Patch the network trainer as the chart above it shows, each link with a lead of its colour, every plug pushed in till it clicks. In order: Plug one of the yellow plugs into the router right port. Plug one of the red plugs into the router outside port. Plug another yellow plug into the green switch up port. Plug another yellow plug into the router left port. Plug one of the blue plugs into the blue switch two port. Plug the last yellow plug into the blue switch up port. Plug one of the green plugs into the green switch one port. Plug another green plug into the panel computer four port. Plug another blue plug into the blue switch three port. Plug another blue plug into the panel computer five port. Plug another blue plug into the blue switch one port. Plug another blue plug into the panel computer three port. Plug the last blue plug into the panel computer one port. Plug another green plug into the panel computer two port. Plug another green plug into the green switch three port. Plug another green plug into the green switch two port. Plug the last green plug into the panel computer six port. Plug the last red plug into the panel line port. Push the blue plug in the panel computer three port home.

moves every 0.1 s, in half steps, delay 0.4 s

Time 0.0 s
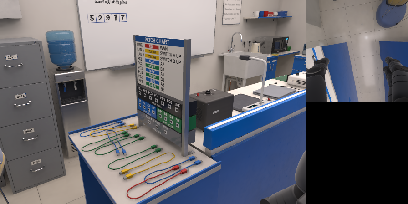C520 R542571297500600500463500593152t500408677i515590678m485590678e440461257

R496496501
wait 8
R499494501t500501500i500499500m500499500
R497482503t500509500i500491500m500491500
R497472503t500512500i500488500m500488500
R496476501t500511499i500489499m500489499
Rt500508499i500490499m500490499
Rt500506500i500489500m500489500
Rt500506500i500488500m500488500
Rt500506500i500488500m500488500
Rt500507500i500488500m500488500
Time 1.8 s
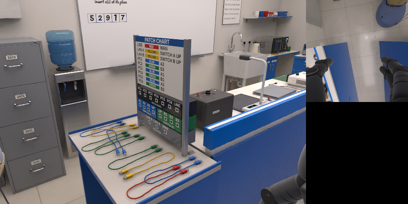C520 R542568297500600500463500593135t500420677i515578678m485578678e439460258

R496494504t500508500i500488500m500488500
R493492504t500509500i500488500m500488500
Rt500509500i500488497m500488497
Rt500509500i500488491m500488491
Rt500510500i500487484m500487484
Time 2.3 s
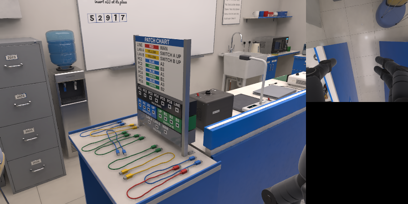C520 R542568297499600500463500593107t500431677i515560678m485560678e439460258

Rt500510500i500488486m500488486
R497496503t500511494i500489491m500489491
Rt500512488i500490497m500490497
Rt500512484i500494499m500494499
Rt500512488i500495500m500495500
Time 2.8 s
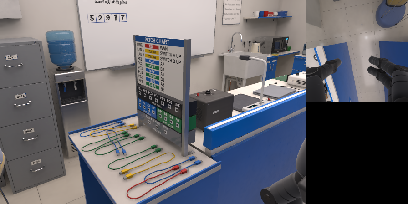C520 R542567297500600500463500593071t500445677i515539669m485539669e439459258

R496494501t500509493i500496500m500496500
R496488501t500507498e506498500
R497478503t500505500e507486499
R497468503t500505500e508476500
R496458501e507468502
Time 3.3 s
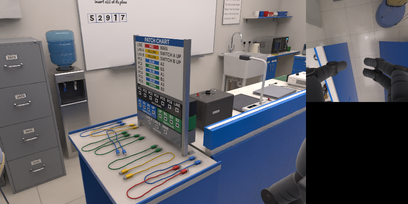C520 R542567297500600500463500593038t500465661i515526660m485526660e439459258

R496450501t500505498i500497499m500497499e506462503
R497444503t500501500i500499500m500499500e506458503
R497448503t500503499i500497499m500497499e506460503
R497454500t500500501i500501501m500501501e507462502
R497456500e507464502
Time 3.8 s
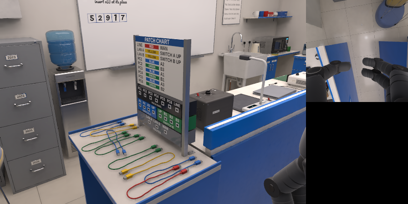C520 R542561297499600500463500593026t500474658i515523660m485523660e439454258

R497458500e507466499
R497456503i500501500m500501500e507464499
R497450503e507460502
R496452501e507460502
R496454501e506462500
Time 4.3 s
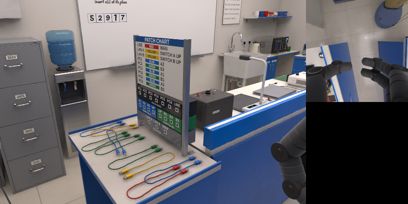C520 R542548297500600500463500593022t500476658i515521660m485521660e439442258

R496454501e507462502
R497452503e507462502
R497452503e507462502
R496454501e507464502
R496460501e507466499
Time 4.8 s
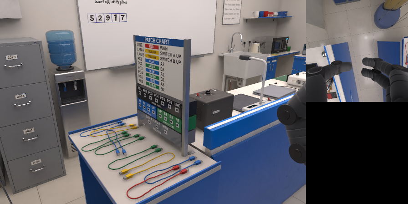C520 R542537297500600500463500593023t500476658i515522660m485522660e439430258

R496458501e507464499
R497454503e507462502
R497454503e507464502
R497454503e507464502
R496456501e507466499
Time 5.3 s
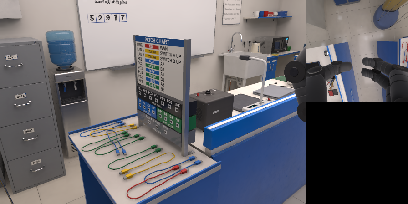C520 R542525297500600500463500593023t500476658i515522660m485522660e439419258

R496462501e509468498
R496472501e511472498
R496482501
hold
hold
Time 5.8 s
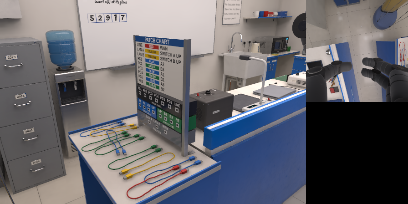C520 R542514297500600500463500593023t500476658i515522660m485522660e439407258

R497494503
hold
hold
B500502501
B500510507
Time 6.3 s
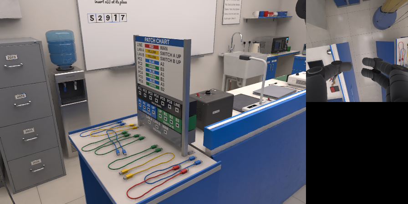C520 R542511297499600500463500593023t500476658i515522660m485522660e439403258

B501523516
B501537525
B501548532
B500556538
B500561542
B500562543
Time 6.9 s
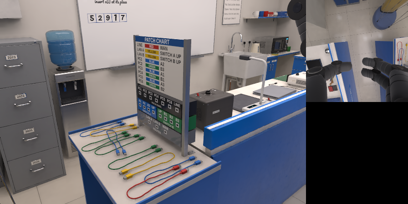C520 R543511305499600501461499592023t500476658i515522660m485522660e441403265

B500559541
B500554537
B501544530
B501533523
B501519513
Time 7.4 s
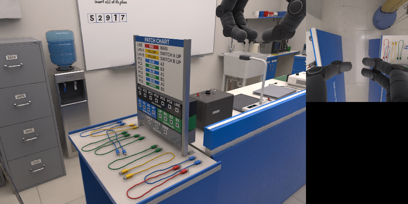C520 R540510366500600500449500586023t500476658i515522660m485522660e445403309

hold
hold
hold
hold
hold
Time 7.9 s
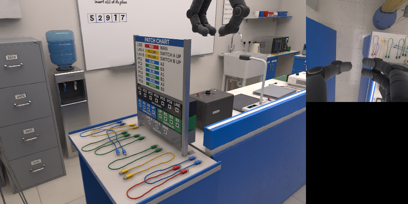C520 R534510406500600499441500580023t500476658i515522660m485522660e446403340

hold
hold
hold
hold
E493501
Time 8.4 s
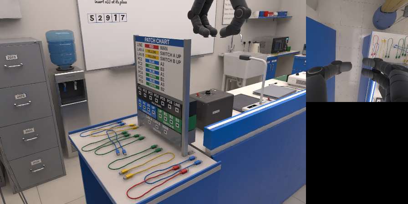C520 R535511405499600500441499580023t500476658i515522660m485522660e446403341

E471504
R493494504 E439508
E408511
E390513
E391513
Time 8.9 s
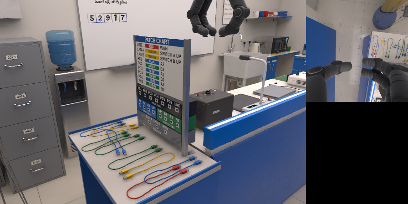C520 R535511405499600500441500580023t500476658i515522660m485522660e446403341

E411511
E445507
hold
hold
hold
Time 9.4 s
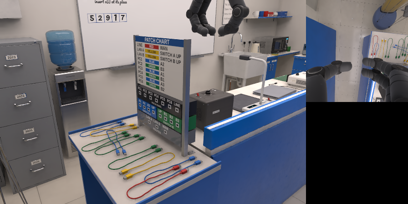C520 R534510405500600500441500580023t500476658i515522660m485522660e445403341

hold
hold
hold
hold
hold
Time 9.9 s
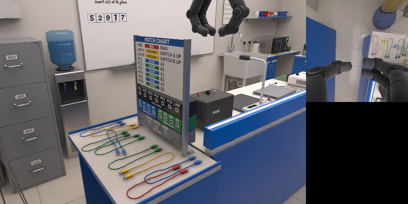C520 R534510405499600500441500580023t500476658i515522660m485522660e445403341

R495496497500498500500
R494496495501496498500
R494498490501494498500
R491498487503492499500
R490498484503492499500
R487498480504490497500
R488500479504488497500e489508477
R486500478504486497500
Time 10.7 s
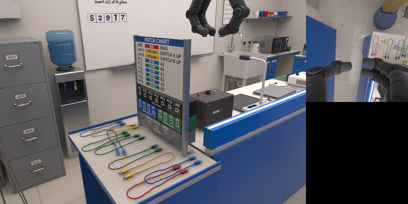C520 R534511404500600500438500579023t500476658i515522660m485522660e445403339

R485502477504484497500
R483504476504482497500
R481506475505482498500
R480506477506480496500e483516463
R477510478506478496500
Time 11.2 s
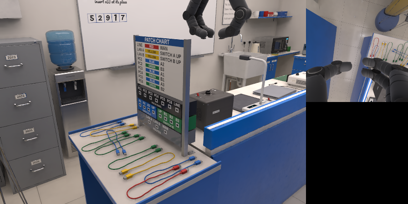C520 R532511399501600504431498572023t500476658i515522660m485522660e441405332

R475512479506476496500
R476514481507476495500
R476514486507476495500
R475516488507474495500
R473520491507474495500
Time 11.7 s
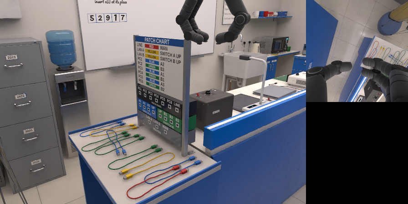C520 R528514392503599510419497558023t500476658i515522660m485522660e435409321

R473520496508472493500
R471522499508472493500
R471522504508472493500
R471522508508470493500
R472520513509470491500
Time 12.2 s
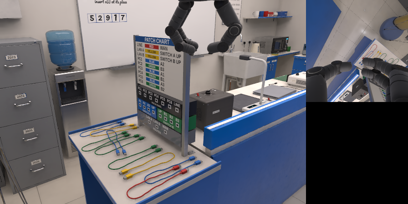C520 R522519388505598517407498537023t500476658i515522660m485522660e429417309

R470520516511472492500e490548466
R471520519511472492500e493552468
R472520520509472491500e495546473
R473518523509472491500e497542479
R473516527509474491500e500542482
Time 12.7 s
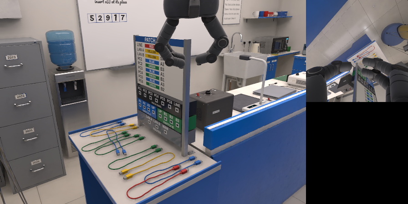C520 R516526390506596526401503511023t500476658i515522660m485522660e424426299

R475516528507476490500e500542482
R475512528507476490500e498540481
R475512528508476493500e501538485
R478510527508478493500e502534487
R478508527506482492500e501532489
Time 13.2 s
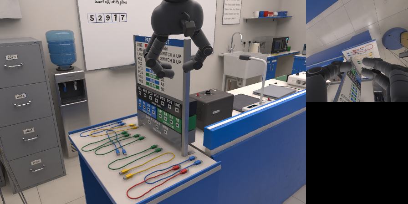C520 R509532396506593536402512485023t500476658i515522660m485522660e422437292

R481504526506484492500e500528491
R481504524505484494500e502524492
R483504521505486494500e501520494
R485502517504488495500e499518493
R487500514502492496500e500514496
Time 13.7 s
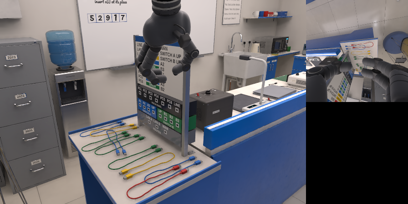C520 R504535403505590543408521467023t500476658i515522660m485522660e422446288

R490498511502494496500e501510498
R494498508502496496500
R496498505
R495498502500498500500
hold
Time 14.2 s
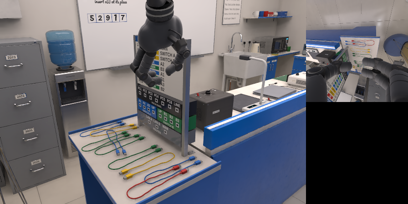C520 R500537408504588547414527457023t500476658i515522660m485522660e422452287

hold
hold
hold
hold
R496498503
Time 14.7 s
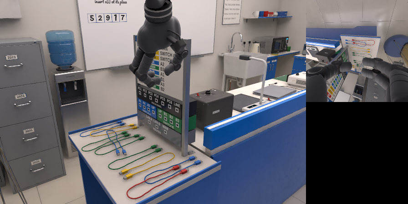C520 R500537409504588548415528455023t500476658i515522660m485522660e422452287

R496502503
R494506504501498498500e501510498
R494512504501494498500e504518497
R493516505502494501500e507520499
R492522507502492501500e508524497
R491524509501490498500e510528498
R489530513501490498500e512530499
R487534514503488499500e513534502
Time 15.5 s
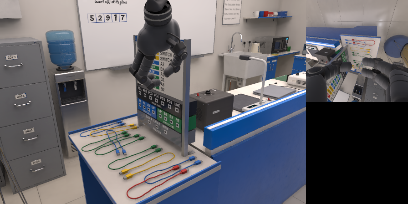C520 R499539410503587548416529454023t500476658i515522660m485522660e423454286

R486538515503486499500e516540503
R484540519501484498500e522544506
R482544523502482496500e520542505
R481548529504480497500e522544506
R480548532504480497500e525546512
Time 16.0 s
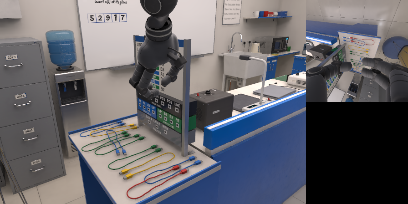C520 R498547412499586550421530447023t500476658i515522660m485522660e426463286

R476550535502478496500e530548517
R474552541503474495500e533550523
R472552544504472495500e535550524
R470552548504472495500
R467552550503470495500
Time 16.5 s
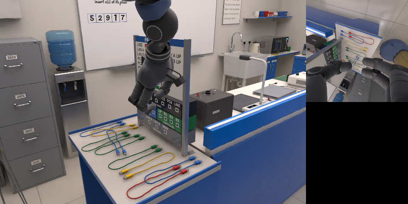C520 R494560419492585552432533435023t500476658i515522660m485522660e432475289

R464552551503468495500
R462550555504468493500
R461550557502466492500e545538544
R459548558502464492500e551526551
R455550565503456490500e555528560
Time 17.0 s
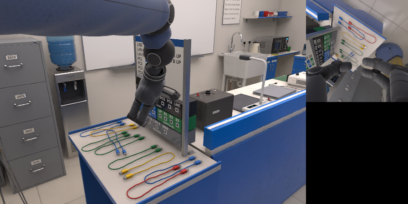C520 R486575431482584551452538421023t500476658i515522660m485522660e442489296

R446556574503450488500e564536574
R450550571503452488500e562526575
R455540556503458490500e549518564
R457534548501458489500e545512562
R458532544502458487500e545510567
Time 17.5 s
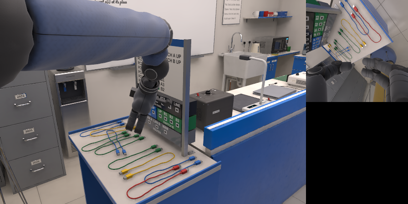C520 R477588444473584547479542412023t500476658i515522660m485522660e453499307

R461528543502458487500e545504568
R465526536501458489500e541500567
R466526533499458488500e540494568
R471524528499460488500e537492569
R474520525499460488500e536486569
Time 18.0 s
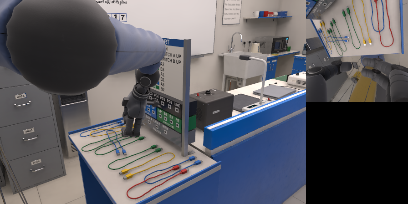C520 R465600459464586535522545413023t500476658i515522660m485522660e468504326

R477518520497460488500e535478570
R481516515497460488500e531478569
R486512511496462489500e527478564
R489512508496464489500e525472563
R493510505496466489500e522470560
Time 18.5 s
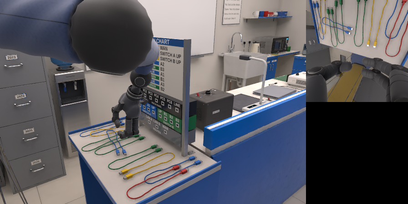C520 R458607467462590521557541429023t500476658i515522660m485522660e479502345

R497506501495466491500e520470559
R501504498494468490500e515470552
R504504497494470490500e513468551
R504502497495472491500e511468546
R506500496495476493500
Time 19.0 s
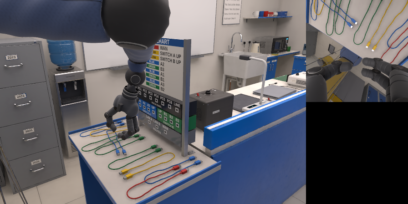C520 R455612469466594506582532452023t500476658i515522660m485522660e486495362

R507498495495478493500
R506500492494480495500e507472535
R507496495494482495500e507468537
R508494497496484494500e503472530
R506496496495486496500
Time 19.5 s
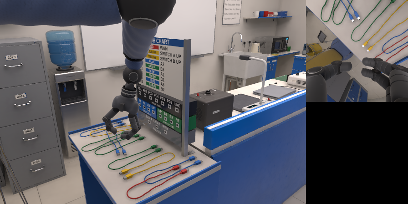C520 R457613468474596494594524475023t500476658i515522660m485522660e489487375

R504496495495490496500
R503498495497492496500
R501496498e500492504
R500496500
hold
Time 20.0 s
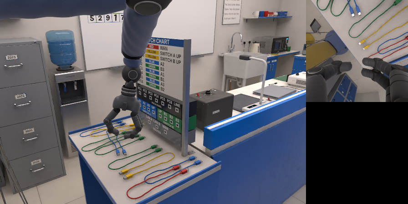C520 R460613466480597486598519490023t500476658i515522660m485522660e491480384

hold
hold
hold
hold
hold
hold
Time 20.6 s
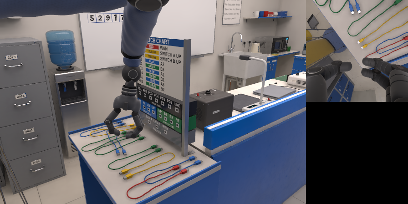C520 R461613466482597484598518493023t500476658i515522660m485522660e491479385

R501512503498506499500
R505528504497516496500
R505538503497532496500
R505540503496546494500
R504542500496558494500
R503542504495566493500e495538478
R504542502494568495500e496534480
R501542503494568495500
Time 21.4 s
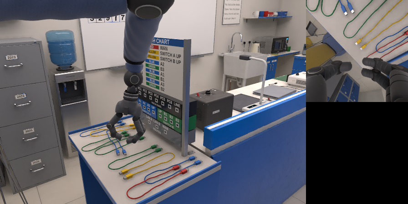C520 R462620466481597485596516476023t500476658i515522660m485522660e491483386

R502540501494562495500
R502540501495552496500
R499532502496538498500
R499526502498526499500
R497518501501514498500
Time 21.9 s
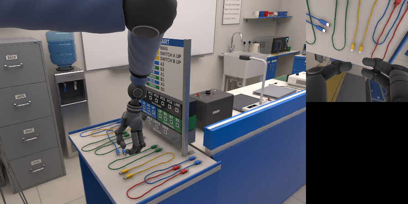C520 R464632467478597491566508425023t500476658i515522660m485522660e490492382

R497510501501504498500
R496504498
hold
R497498501
hold
